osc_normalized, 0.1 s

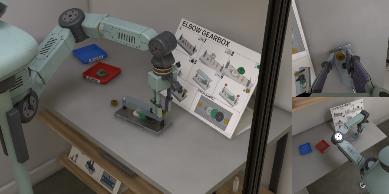R 583 -317 88, 0 0 -100, -94 35 0, 31. Base. Camera -470 -1032 981, 67 50 -55, 59 -81 -2

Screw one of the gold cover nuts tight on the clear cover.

[0.001, -0.001, -0.005, 0.009, -0.003, 0.321, 0.48, 0.000, 0.000, 0.000]
